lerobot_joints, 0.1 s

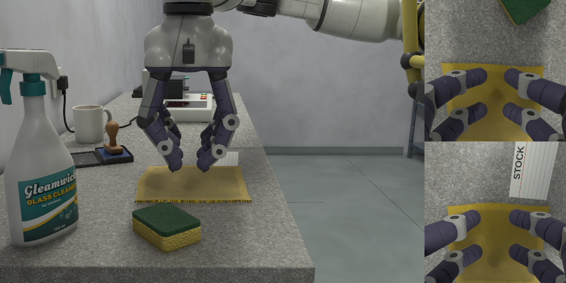R joints 100 2 -92 73 100 -92 -110, 709 98 83, -1 0 -100, -100 -2 1, 41, tips 29 -33 235, 29 33 235, -29 34 234, -29 -34 235. L joints -62 147 63 98 -68 77 57, 706 243 82, 0 0 -100, 100 2 0, 24, tips 29 25 235, 29 -25 235, -29 -25 235, -29 25 235. Torso joints 568. Camera 677 996 291, -1 -97 -24, -100 1 0
{"right_j1.pos": 99.7, "right_j2.pos": 1.8, "right_j3.pos": -91.6, "right_j4.pos": 72.8, "right_j5.pos": 100.0, "right_j6.pos": -91.7, "right_j7.pos": -110.2, "right_grip.pos": 20, "right_thumb_x.pos": 29.5, "right_thumb_y.pos": -33.4, "right_thumb_z.pos": 234.5, "right_index_x.pos": 29.5, "right_index_y.pos": 32.8, "right_index_z.pos": 234.8, "right_middle_x.pos": -29.5, "right_middle_y.pos": 33.6, "right_middle_z.pos": 234.4, "right_ring_x.pos": -29.5, "right_ring_y.pos": -33.5, "right_ring_z.pos": 234.5, "left_j1.pos": -61.8, "left_j2.pos": 146.8, "left_j3.pos": 62.8, "left_j4.pos": 97.5, "left_j5.pos": -67.8, "left_j6.pos": 77.1, "left_j7.pos": 57.4, "left_grip.pos": 12, "left_thumb_x.pos": 29.5, "left_thumb_y.pos": 24.7, "left_thumb_z.pos": 234.6, "left_index_x.pos": 29.5, "left_index_y.pos": -24.7, "left_index_z.pos": 234.7, "left_middle_x.pos": -29.5, "left_middle_y.pos": -24.7, "left_middle_z.pos": 234.7, "left_ring_x.pos": -29.5, "left_ring_y.pos": 24.7, "left_ring_z.pos": 234.8, "t1.pos": 567.8}

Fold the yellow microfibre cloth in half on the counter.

{"right_j1.pos": 99.3, "right_j2.pos": 1.9, "right_j3.pos": -91.9, "right_j4.pos": 73.3, "right_j5.pos": 99.2, "right_j6.pos": -91.1, "right_j7.pos": -110.4, "right_grip.pos": 15, "right_thumb_x.pos": 29.5, "right_thumb_y.pos": -29.1, "right_thumb_z.pos": 234.5, "right_index_x.pos": 29.5, "right_index_y.pos": 28.4, "right_index_z.pos": 234.7, "right_middle_x.pos": -29.5, "right_middle_y.pos": 29.2, "right_middle_z.pos": 234.4, "right_ring_x.pos": -29.5, "right_ring_y.pos": -29.1, "right_ring_z.pos": 234.5, "left_j1.pos": -62.6, "left_j2.pos": 146.7, "left_j3.pos": 63.1, "left_j4.pos": 97.7, "left_j5.pos": -68.5, "left_j6.pos": 76.8, "left_j7.pos": 57.8, "left_grip.pos": 12, "left_thumb_x.pos": 29.5, "left_thumb_y.pos": 24.4, "left_thumb_z.pos": 235.0, "left_index_x.pos": 29.5, "left_index_y.pos": -24.5, "left_index_z.pos": 234.9, "left_middle_x.pos": -29.5, "left_middle_y.pos": -24.5, "left_middle_z.pos": 234.9, "left_ring_x.pos": -29.5, "left_ring_y.pos": 25.1, "left_ring_z.pos": 234.9, "t1.pos": 566.9}
